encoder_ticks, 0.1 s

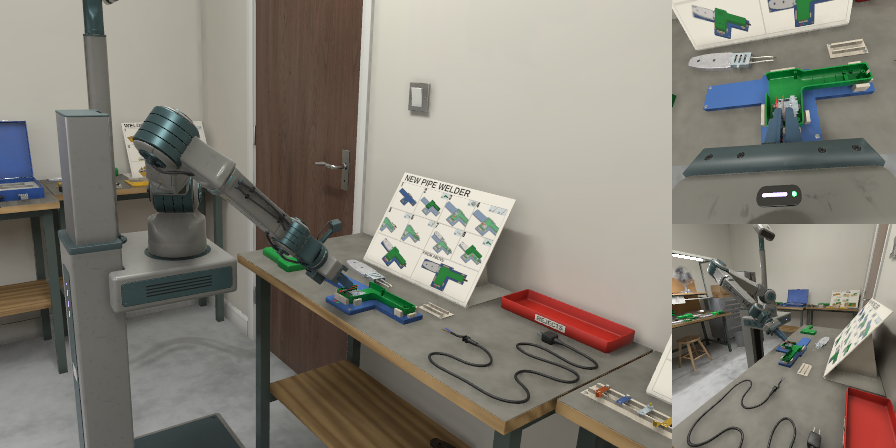R joints 115 61 60 133 6 -2 96, 381 -301 59, 75 8 -66, 4 -100 -8, 4. Torso joints 514. Base. Camera -381 -1398 575, 53 80 -26, 84 -54 4
3358,2738,2728,3567,2111,2025,3141,4,514,0,0,2048

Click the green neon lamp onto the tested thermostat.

3358,2742,2725,3565,2109,2026,3139,0,514,0,0,2048
